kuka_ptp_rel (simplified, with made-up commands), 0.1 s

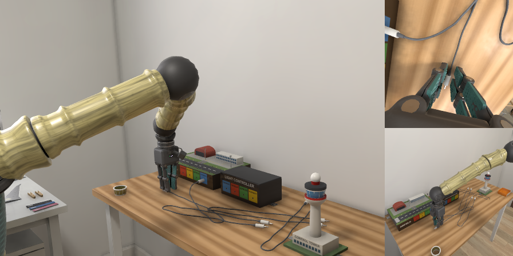R joints 114 30 51 96 -70 -62 -28, 785 -123 33, 0 1 -100, -99 14 0, 19. Torso joints 563. Camera -357 -1248 594, 74 64 -21, 65 -76 -5

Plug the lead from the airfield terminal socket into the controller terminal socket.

PTP_REL {A1 -0.20, A2 -0.13, A3 -0.16, A4 -0.07, A5 -0.11, A6 0.29, A7 0.07}
